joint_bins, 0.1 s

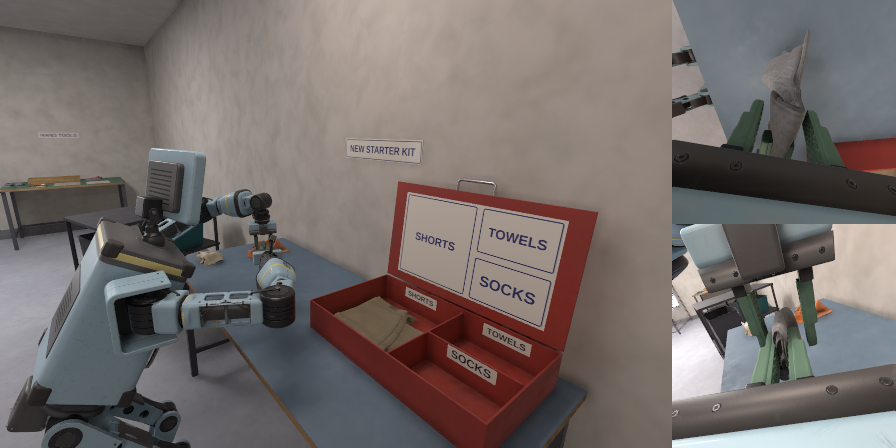R joints 120 34 -91 107 128 0 142, 541 71 1089, 29 96 -1, 96 -29 0, 10. L joints 143 21 -93 78 110 -99 -49, 551 97 1078, 1 -1 -100, 95 -31 1, 45. Torso joints 367. Base. Camera -8 -1190 1561, 57 78 -26, 81 -59 1

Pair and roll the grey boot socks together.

128 128 128 128 128 128 128 12 130 128 129 126 129 126 127 121 128 128 128 128
